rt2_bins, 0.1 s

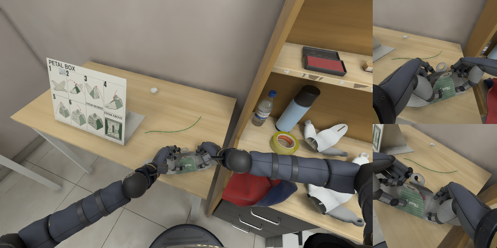R 429 -73 17, -5 41 -91, 99 11 0, 26, tips 15 19 125, 15 75 126, 6 43 74, -10 40 66, -21 39 60. L 420 3 45, 15 -70 -70, -99 -10 -10, 32, tips 15 -15 124, 15 -81 125, 7 -43 74, -10 -41 66, -21 -39 59. Base. Head -3 52. Camera 124 -4 653, 62 -3 -79, -5 -100 0

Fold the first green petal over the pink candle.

0 128 128 128 128 128 128 187 128 128 128 128 128 128 128 128 128 128 128 128 128 128 128 128 128 128 128 128 128 183 128 124 128 128 131 128 128 128 127 128 128 127 128 128 128 128 128 128 128 128
